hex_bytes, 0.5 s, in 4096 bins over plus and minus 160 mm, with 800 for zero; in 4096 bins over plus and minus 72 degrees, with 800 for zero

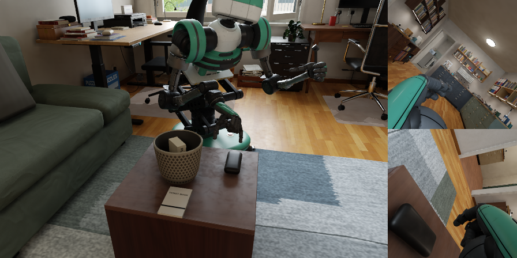R 125 493 909, -17 81 -55, 95 -2 -32, 59, tips 15 -4 124, 15 97 125, 7 44 74, -10 40 66, -21 39 59. L 426 260 1039, -90 -5 -44, -43 28 86, 96, tips 15 12 123, 21 -106 124, 4 -106 125, -13 -107 122, -28 -104 102. Camera 1071, -1 45 90, 100 1 0

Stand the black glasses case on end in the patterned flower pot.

95B8CC8997BA8067A5637800800800800800800800800800800800800800800800800800800800800800000800800800800800800800800800800800800800800800
